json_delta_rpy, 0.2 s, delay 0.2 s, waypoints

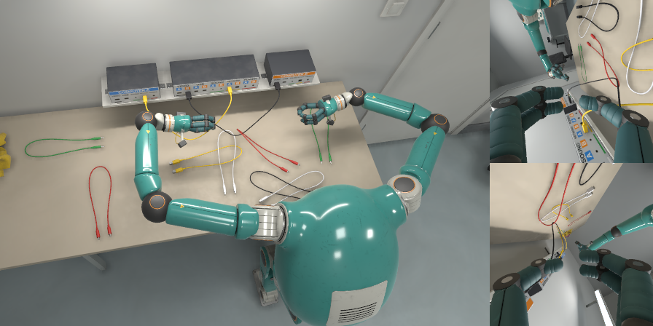R 493 -6 179, -8 97 -25, -87 5 49, 21, tips 0 -20 130, 12 18 131, -12 19 131. L 468 332 224, -3 -96 -28, 29 26 -92, 20, tips 0 19 129, 12 -18 130, -12 -18 131. Base. Camera -224 472 1347, 42 -18 -89, -20 -97 10

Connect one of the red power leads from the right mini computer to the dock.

{"right": {"position": {"x": -11.7, "y": -13.7, "z": -12.2}, "rotation": {"roll": -12.3, "pitch": -19.7, "yaw": 21.6}, "thumb": {"thumb_x": 0.0, "thumb_y": -0.1, "thumb_z": 0.1}, "index": {"index_x": 0.0, "index_y": 0.1, "index_z": -0.1}, "middle": {"middle_x": 0.0, "middle_y": 0.8, "middle_z": -0.3}}, "left": {"position": {"x": -15.0, "y": -52.2, "z": -10.8}, "rotation": {"roll": 13.7, "pitch": -12.6, "yaw": -14.1}, "thumb": {"thumb_x": 0.0, "thumb_y": 1.8, "thumb_z": -0.1}, "index": {"index_x": 0.0, "index_y": -0.1, "index_z": -0.1}, "middle": {"middle_x": 0.0, "middle_y": -0.1, "middle_z": -0.1}}, "base": {"forward": 0.0, "left": -0.4, "turn_left": 0.0}}
